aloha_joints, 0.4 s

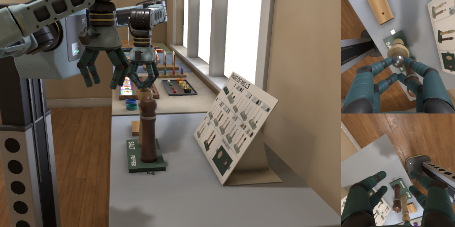R joints 117 95 -90 130 -74 112 51, 314 -361 342, 0 0 -100, -98 21 0, 48, tips 18 -32 131, 19 32 131, -19 32 131, -19 -32 131. L joints 99 20 -92 115 -82 87 83, 340 -5 250, 0 0 -100, 98 -19 0, 18, tips 19 17 130, 19 -17 131, -19 -6 127, -19 6 127. Torso joints 752. Base. Camera 572 -1211 542, -10 95 -31, 99 11 1
[1.725, 0.345, -1.606, 2.000, -1.431, 1.526, 1.455, 0.16, 0.019, 0.017, 0.130, 0.019, -0.017, 0.131, -0.019, -0.006, 0.127, -0.019, 0.006, 0.127, 2.036, 1.654, -1.564, 2.267, -1.285, 1.949, 0.884, 0.43, 0.018, -0.032, 0.131, 0.019, 0.032, 0.131, -0.019, 0.032, 0.131, -0.019, -0.032, 0.131, 0.752, 0.000, 0.000, 0.000]

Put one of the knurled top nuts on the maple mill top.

[1.680, 0.389, -1.564, 2.080, -1.460, 1.567, 0.435, 0.03, 0.019, 0.005, 0.126, 0.018, 0.002, 0.123, -0.019, 0.001, 0.123, -0.019, -0.001, 0.123, 2.036, 1.654, -1.564, 2.267, -1.285, 1.949, 0.884, 0.43, 0.018, -0.032, 0.131, 0.019, 0.032, 0.131, -0.019, 0.032, 0.131, -0.019, -0.032, 0.131, 0.752, 0.000, 0.000, 0.000]
